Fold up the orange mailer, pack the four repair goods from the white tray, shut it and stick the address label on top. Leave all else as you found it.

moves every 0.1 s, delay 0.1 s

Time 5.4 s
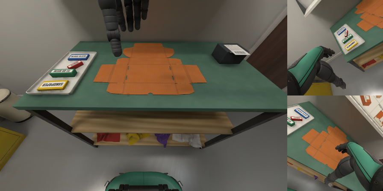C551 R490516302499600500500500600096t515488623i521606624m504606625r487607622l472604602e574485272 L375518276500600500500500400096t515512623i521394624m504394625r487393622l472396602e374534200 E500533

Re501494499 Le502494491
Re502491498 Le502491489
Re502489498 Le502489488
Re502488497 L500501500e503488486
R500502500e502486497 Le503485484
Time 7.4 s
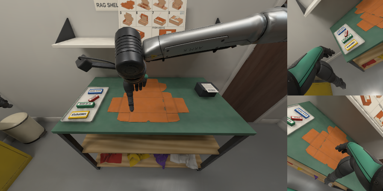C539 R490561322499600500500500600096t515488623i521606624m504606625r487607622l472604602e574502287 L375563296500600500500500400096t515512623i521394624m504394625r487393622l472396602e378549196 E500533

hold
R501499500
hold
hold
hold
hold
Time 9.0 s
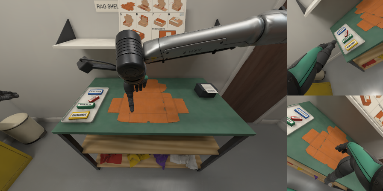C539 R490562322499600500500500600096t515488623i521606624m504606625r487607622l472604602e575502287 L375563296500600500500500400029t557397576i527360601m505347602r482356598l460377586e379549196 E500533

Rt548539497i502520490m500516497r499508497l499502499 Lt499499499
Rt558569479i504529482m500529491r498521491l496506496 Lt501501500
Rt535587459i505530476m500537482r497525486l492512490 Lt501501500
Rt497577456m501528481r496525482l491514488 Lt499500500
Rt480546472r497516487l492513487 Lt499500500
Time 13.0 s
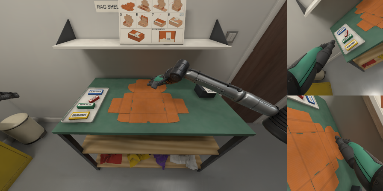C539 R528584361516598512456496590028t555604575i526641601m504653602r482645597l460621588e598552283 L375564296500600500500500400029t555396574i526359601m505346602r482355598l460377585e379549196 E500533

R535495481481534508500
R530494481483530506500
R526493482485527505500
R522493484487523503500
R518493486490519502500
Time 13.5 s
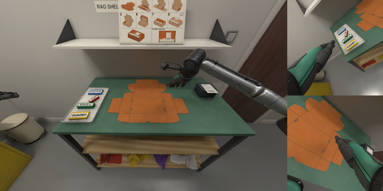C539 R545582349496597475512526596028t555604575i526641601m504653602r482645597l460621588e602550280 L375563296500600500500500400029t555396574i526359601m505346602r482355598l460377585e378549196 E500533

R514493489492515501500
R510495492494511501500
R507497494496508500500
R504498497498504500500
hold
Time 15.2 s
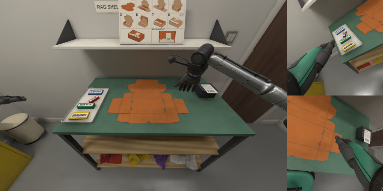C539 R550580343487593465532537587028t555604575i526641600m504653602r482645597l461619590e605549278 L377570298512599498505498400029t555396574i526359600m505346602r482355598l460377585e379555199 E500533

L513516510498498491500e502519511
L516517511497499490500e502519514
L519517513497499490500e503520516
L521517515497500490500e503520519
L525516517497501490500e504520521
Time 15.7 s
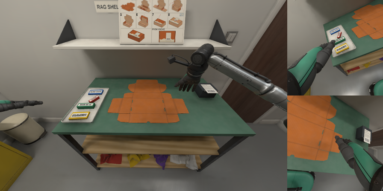C539 R550580343487593465532537587028t555604575i526641600m504653602r482645597l460620588e605549278 L386579304530595495506492401029t555396574i526359600m505346602r482355598l460377585e380565206 E500533

L529515519497501491500e504518523
Rl500502497 L532513521497502491500e505517526
L535511521496503492500e505516529
L538508521496504493500e506514531
L540506521495504494500e506511532
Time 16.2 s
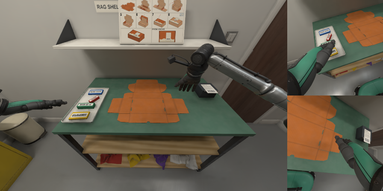C539 R550579343487593465532537587028t555604575i526641600m504653602r482645597l461620588e605549278 L403587314545588486501484401029t555396574i526359600m505346602r482355598l460377585e382574220 E500533

L541503520495505496500e506508534
L541501519496506498500e507505535
L541499519496506499500e507502535
L541497517496505501500e507498535
L539496515496505502500e507496534
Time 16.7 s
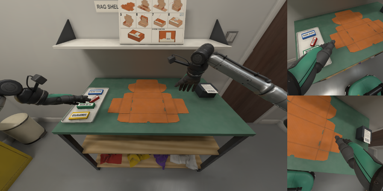C539 R550579343487593465532537587028t555604575i526641600m504653602r482645597l461620588e605549278 L426588325548583473489475404029t555396574i526359600m505346602r482355598l460377585e385578239 E500533

L537495513497505504500e507492533
L534495511497505506500e506489531
L530494509497504507500e506486529
L526495509498503508500e506485527
L523495508499502508500e505483525
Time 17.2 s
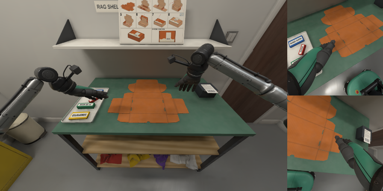C539 R550580343487593465532537587029t555604575i526641600m504653602r482645597l461620588e604549278 L445586331537585462483466407029t555396574i526359600m505346602r482355598l460377585e389573257 E500533

R500500499 L519495507499502509500e504482523
L515494506499501510500e505481521
L512495506500500510500e504480518
L508495505501500510500e503480515
L505496505501499509500e503482513
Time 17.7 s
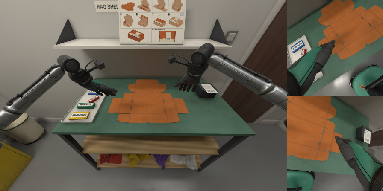C539 R550579343487593465532537587029t555604575i526641600m504653602r482645597l461621588e605549278 L454583335520589460487462409029t555396574i526359600m505346602r482355598l460377585e392562269 E500533

L503495505501499509500e503483511
L502496504501499508500e503484510
L500496504501499507500e502485508
L499497503501498506500e502488506
L499497503501498505500
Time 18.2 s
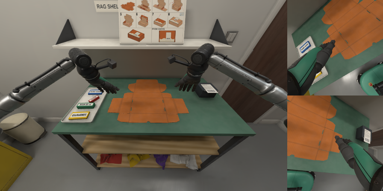C539 R550579343487593465532537587029t555604575i526641600m504653602r482645597l461621588e605549278 L455581338506592461495462408029t555396574i526359600m505346602r482355598l460377585e394553275 E500533

L499497502501499504500e502492504
L499498501501500503500
L499498501500500502500
hold
hold
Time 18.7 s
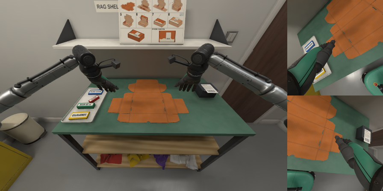C539 R550579343487593465532537587029t555604575i526641600m504653602r482645597l461621588e605549278 L454580339500593462499462407029t555396574i526359600m505346602r482355598l460377585e395550277 E500533

hold
R500515515 L500516515i500498497
R500531531 L500531530
R499538538 L500538537
R499536537 L500537537501499500500e518508512
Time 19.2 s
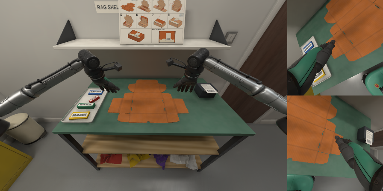C539 R550586350487593465532538587029t555604575i526641600m504653602r482645597l461621588e601551281 L454587346500592462499462408029t555396574i526359600m505346602r482355598l460377585e398552280 E500533

R500533533 L500533533e518506511
R500529530 L500530530
R500529528i500502497 L500529529
R500527527501501499500 L500528527
R500517518 L500518518
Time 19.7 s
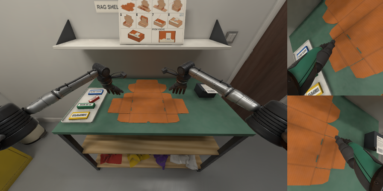C539 R551604367487592464532538587029t555604575i526641600m504653602r482645597l461621588e589555288 L454604364500592462500462408029t555396574i526359600m505346602r482355598l460377585e409556287 E500533

hold
hold
R500499498
hold
Rl500500499
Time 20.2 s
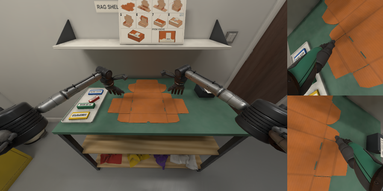C539 R551608372487593465533537587028t555604575i526641600m504653602r482645597l460621587e584556290 L454609368500593463500463407029t555396574i526359600m505346602r482355598l460377585e413557288 E500533

R499500501
Rl500500499 L500500501
Rl499503496
R500499500 L501499500
hold
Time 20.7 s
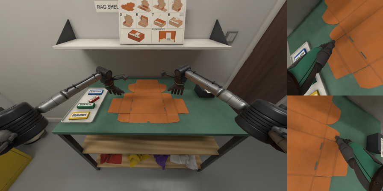C539 R551608372487593465533537587028t555604575i526641600m504653602r482645597l461619590e584556290 L454609368500593463500463407029t555396574i526359600m505346602r482355598l460377585e413557288 E500533

hold
R503512504 L505509507
R505522508500501500500 L509518514500501500500
R504523507 L507520511
R502516503 L503515504
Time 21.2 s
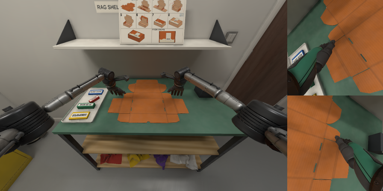C539 R552613374487593465533538586028t555604575i526641600m504653602r482645597l460620588e582557290 L456613371500593462499462407029t555396574i526359600m505346602r482355598l460377585e418558291 E500533

R501509495 L500509496
R500503489 L499503489
R501501483500498500500m500499502e519502491 L499501483
R502501479500496501500e524501488 L499500479500501500500
R504501473499496501500 L500500474m500501500
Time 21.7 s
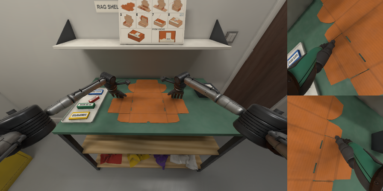C539 R552618370488593465533537587029t555604575i526641600m504654601r482645597l460621588e586560288 L457618368499593463499463407029t555396574i526359600m505346601r482355598l460377585e416561288 E500533

R505500467499495500500 L500500469499501499500e474501484
R505500464499495500500 L499499465499502499500
R505500463499495501500m500497503 L499499465m500501501
R505500463498495501500m500497503 L500500466499501500500
R505501464498495500500 L500500466499501500500
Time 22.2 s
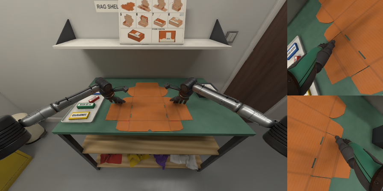C539 R555618353491593465524536590029t555604575i526641600m504654601r482645597l460621588e601561277 L456618352499593463496463407029t555396574i526359600m505346601r482355598l460377585e402562280 E500533

R505501465498495500500 L499500466499502500500m500501502
R504500464499494501500m500497503 L499500466
R504500464499494501500m500497504 L499500465499501500500
R505500464498495500500m500497504 L500499467499501500500
R505500464498495500500 L500500474499501500500
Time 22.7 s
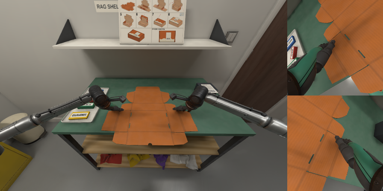C539 R557618334495593464515536592029t555604575i526641600m505654601r482645597l460621588e613559264 L456618333498593464494464407029t555396574i526359600m504346601r482355598l460377585e392562269 E500533

R505501466498495501500 L500500484499501500500
R504501474499496501500m499497503 L500500492
R502501483
R501501492498499500500
Lm499502502
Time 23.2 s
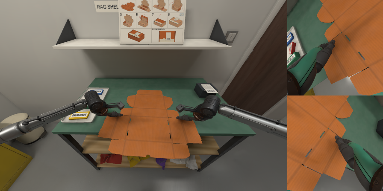C539 R559618318497593464508536593029t555604575i526641600m504653602r482645597l460621588e620555254 L456618325497593463493463407029t555396574i526359600m505346602r482355598l460377585e388562265 E500533

hold
hold
Rm499497504
hold
Rm499496504 Lm500501501
L500500499
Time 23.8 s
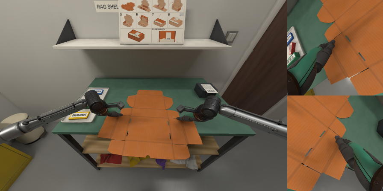C539 R559618318498593463507537593029t555604575i526641600m504654602r482645597l460621588e620555253 L456618325497593463493463407028t555396574i526359600m504347602r482355598l460377585e389562266 E500533

R500501500
hold
Rl501500500 Lm500500501
Rl500500499
R501496502m500497504l500500499e500496502 L501495501500500500500
R502487507500499501500l500500499e501494502 L503486503501501500500m500500499
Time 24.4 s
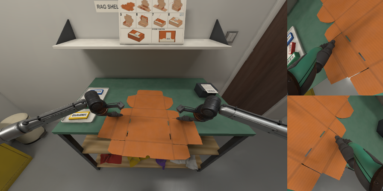C539 R559618318498593463507537593029t555604575i526641600m504653602r482645597l461620589e620555253 L456618325497593463493463407029t555396574i526359600m504346602r482355598l460377585e388562265 E500533

R508486514504493503500l499503496e504492496 L511486498506504499500m500498498
R517495520509485505500m500501498l499504495 L525497485513510497500
R524502524512479507500m500503497 L535505475519514496500m500498498e493503488
R526505523513477507500m500503497 L538508472520515495500m500498497
R527506524514478507500 L537509472520514495500
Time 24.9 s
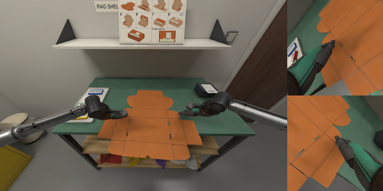C539 R566615326498596473486527595028t555604575i526641600m504652603r482645597l461620589e623551249 L466615320497598481480481404029t555396574i526359600m504346602r482355597l460377585e387561263 E500533

R526507525514478508500m500500499 L537510473520514495500m500500499
R527507525514478508500 L537510474520515495500m500501501
R527507525515478507500 L536510474520515495500
R528508525515478507500 L536510473518513496500
R527507525514478507500 L537511473515511497500
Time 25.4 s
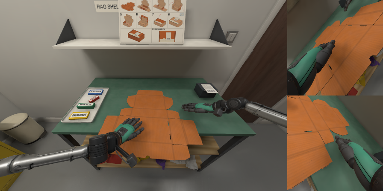C539 R580618340491600496445499583029t555604575i526641600m504653602r482645597l461620588e624551246 L486620307506598518454519413029t555396574i526359600m504346601r482355597l460377585e388571257 E500533

R526509525514478506500m500500501 L536513476511508498500e520527499
R524513524513478506500 L534514478e525527503
R518520519510481505500 L534513479e529527503
R509527512506486502500 L533513479500500499500e531527501
R503525505502492500500m500500499 L529515481e528523499
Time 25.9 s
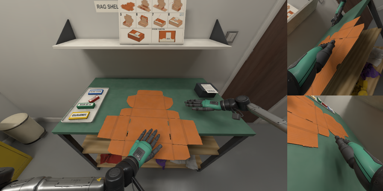C539 R593625353477596513419474552029t555604575i526641600m504654602r482645597l461621588e615564258 L506627294512594533445534424029t555396574i526359600m504346602r482355597l460377585e400586256 E500533

R501512502 L521517485e522517497
Rm500500499 L513516491
L506517496500500500500
L501517499
L499517500
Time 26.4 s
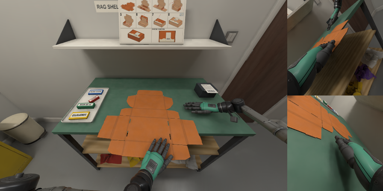C539 R593631355476596513415473546029t555604575i526641600m504653602r482645597l461621588e609567264 L516636288513593533445534424029t555396574i526358599m504346602r482355597l460377585e410594255 E500533

R491500502500499500500 L499514500i501499498
R475500505500497500500
R463500508500496500500 Li501499499m500502502
R459499509500495500500e491501510 Li500499499m500503503
R459500509500495500500 L500501500i500499498
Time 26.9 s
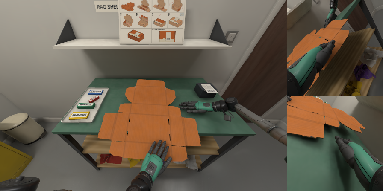C539 R584632357475596512414473543029t555604575i526641600m504653601r482645597l461621588e607568266 L516641287513593534445535424030t555396574i526359600m504345600r482355597l460377585e410595253 E500533

R460500509501496500500 L500501500i500499498m500503504
R459500509501496500500 Li500499499
R460499509500495500500 Li500499499r500501501
R460499509500495500500 L500494501i500499498m501503504
R460499509500496500500 L500482504i500499498m501503504e499496508
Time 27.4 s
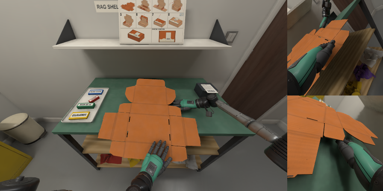C539 R562632362475596510410473535029t555604575i526641600m504653601r482645597l461621588e600570272 L516641287513593534445535424029t555396574i526359600m504346601r482355597l460377585e410595253 E500533

R469500507500497500500t499501499 L500473507i500497496m500501501e499494511
R485500504 L501471509499499500500i500498498m500499499r500499500e501495510
Rt501500500m500499502 L502474516499497498500i500499499m500498498e503496510
R501499499t499500500m500500501 L503477527498493496500m500499498e506497512
Rt501500500 L503486534498491496500r500499499
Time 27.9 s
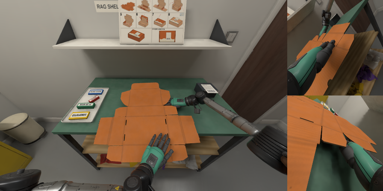C539 R549632365474596508409473531028t555604574i526642600m504653602r482645597l461621588e594571277 L517629292513594533447534422030t555396574i527356597m505347603r482354597l460377585e411593258 E500533

L503498533498492496500r500499498
Ri500500499 L502509525498495497500m500501500
L501516514499498498500m500501500
Rt501499500 L500519507500499500500m500496495r500499498
Ri500501499 L500520504499499501500
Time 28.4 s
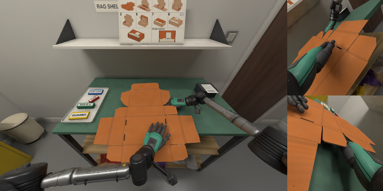C539 R549632365474596508409473531027t556604574i526640602m504653602r482645597l460621587e594571277 L518629306515594530458534416027t555396574i527356597m505352608r482356599l460377585e414593261 E500533

Rt500500501m500500499l500500499 L500520502496500502500m499495493e503500502
Rm500501498 L498521500491500504500m499498496r500498498e504498506
Ri500500499m501501499l500500499 L498520499490500505500m499503502r500499499
Rl499503496 L498517499491500504500m500504504r500501501
Rt501501498 L498514500m500504504r500502502l500502502
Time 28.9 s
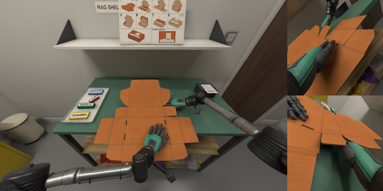C539 R550632365475596508409473531028t554603576i526640602m504654601r482645597l461619590e594571278 L518636308513595527458530414033t555396574i526354594m504342596r482351593l460377585e416594262 E500533

Rt502501497m500500499 Li501503504m500505505
Ri501506493m500501499 Li501504505m500506505r500503503l500501501
Rt502501496m500500499 Lr500504504l500501500
Li501505506m500507506r501504504l500500499
Li501506507m500506506r501505505l500501500
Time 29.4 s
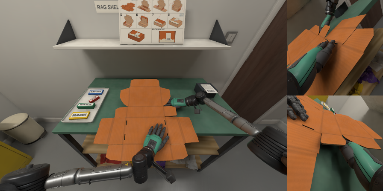C539 R549632365475596509409473531028t555603576i526639602m505654601r482645597l460620588e594571278 L518636308513595528458531415034t555396574i527353593m504342594r482351592l460377585e416594261 E500533

R489497500t502501497m500500501 Li501507507m500506507r500505504l500501501
R465494497500499500500t503501497m500499501e499498502 Li501507508m500507508r500504504
R456490493500497500500m500500501e500497502 Lm500508509r500504504l500502502
R472486490500496501500t502501497 Li501506507m501509511r501508508l500501501
R490487487500495500500t502500498 Li501508509m501510513r501510510
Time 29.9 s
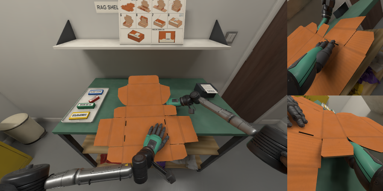C539 R539630364474596508408473529027t555605574i526640601m505653602r482645597l460621588e593571278 L518636308514595529459532415034t555396574i526354593m504341592r482350589l460377584e416594261 E500533

R498489485500495500500 Lm501510514r501512512l500502503
R498492484500495500500t504499500 Li501509509m501511515r501509512
R498495483500496499500 Li501509510m501511514r501509512
R499497482500496499500t505498500 Lm501511514l500501501
R501501481t504498500 Lr501508509l499500500
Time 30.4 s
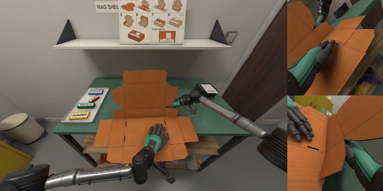C539 R536625356473596506406473521026t554606573i526640601m505654602r482645597l460621588e599569275 L518636308514595528459531415032t555396574i527355595m505343597r482353594l461378586e416594261 E500533

R501504482501499500500t506498500 Li500509509m500511512r501508509
R501506484503500501500t506497500 Li500509509m500513513l500499499
R500507486506500502500 Li500509509m500513513r500506507
R500509487507499501500t508497501 Li500509509m500513513r500507507
R500510489508499501500t506498501e510501487 Lm500513513r501508508
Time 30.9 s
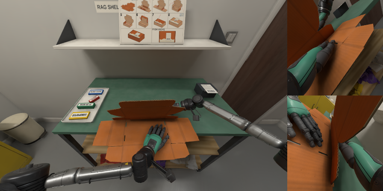C539 R536625348472595510406470519027t552605573i526640601m505654602r482645597l460621588e605570268 L518636308514595528458531415030t555396574i527357597m504346600r482355597l460378585e416594261 E500533

R501510492508499501500t506498501 Lr501508509
R501510494506499501500t507497501 Lr501508509
R500509496504499500500t509496501 Lm501514514
R500508497503499499500t509495502 Lr501507508
R500508497 Li499508508
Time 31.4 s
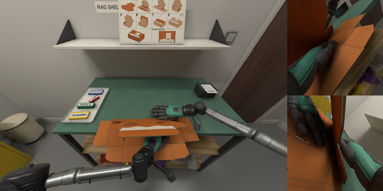C539 R535628345469593520407466516026t551606573i526640601m505654602r482645597l460621588e608571263 L518636308514595528458531415030t555396574i527357597m504346601r482355598l460378585e416594262 E500533

Rt512494503 Lr501507507
Lr501508508
Rt513493503
Rt514492503 Lm500514514r501507507
Rt515492503
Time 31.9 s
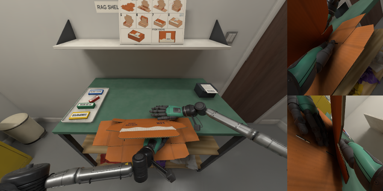C539 R535628345469593521407465515026t551606573i526640601m505654602r482645597l460621588e608571262 L518636308514595528458531415030t555396574i527357597m504346601r482355598l460378585e416594261 E500533

Rt515492503 Li499507508m500515514
Lm501514514
Rt515491503 Lr501506506
R501508497 Li500506507m501515514
Rt516491503 Li500507508
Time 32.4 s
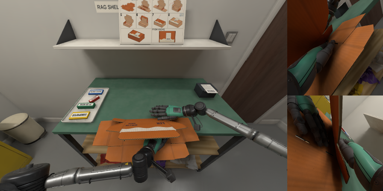C539 R535628345469593521408465516027t552605574i526640601m505654602r482645597l460621587e608571262 L518636308514595528458531415030t555396574i527357598m504346601r482356598l460378585e416594261 E500533

Rt517491502l501500500 Li499509509
Rl501500500 Li500506506
R501508497502498498500t515491502
Rt516491501l499500500
Rt515492502l499500500 Li499507506
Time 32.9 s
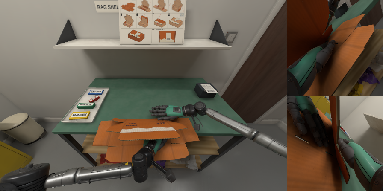C539 R535628345469593520408465516028t553604574i526641601m505654602r482645597l461620589e608571262 L518636308514595528458531415030t555396574i527357598m504346601r482356598l460378585e416594261 E500533

Li499505505
Rt512494502l500500499 Li499506505r501505506
Rt511495502
Rt510495502 Lm500516514
Rt513494501l499504496 Li499505506r501505505
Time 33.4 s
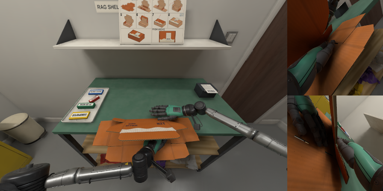C539 R535627345469593520407466516029t553603575i526641601m505654602r482645597l461618591e608571263 L518636308514595528458531415030t555396574i527357597m504346601r482355598l460378585e416594261 E500533

Rt509496501 Lr501506506
Rt510495501 Lm501517515r501505505
Rt509496501l500502497 Lr501506506
Rt508496501l500502497 Lm501517516
Lm500516515
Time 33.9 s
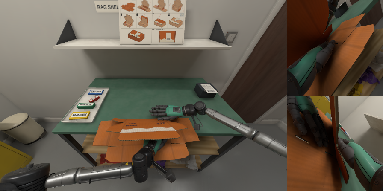C539 R535628345469593520407466515028t553604574i526641601m505654602r482645597l460621588e608571263 L518636308514595528458531415030t555396574i527357597m504346601r482355597l460378585e416594261 E500533

Rt507497502 Lm500516516
R502506498500499498500t506497502 Lm500518517
R502501503495500497500t504498501
R502496510492500497500t502499501
R502494516491499497500t502499501 Lm501518517
R502494520492500498500t498501501
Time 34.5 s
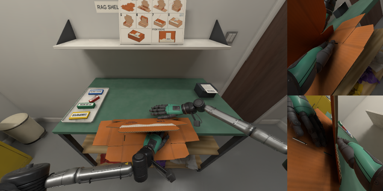C539 R535626346471595513406469518029t554604575i526641601m505654602r482645597l461621588e607570266 L518636308514595528458531415030t555396574i527357597m504346601r482355597l460378585e416594262 E500533

R501496523 Lm501519517r501505506
R501500523499502499500t498501500 Lm501518516
R501504522500504499500t501500499
R501507521500505499500t502500499 Lm501519516
R501510519501505500500t503499499 Lr501505505
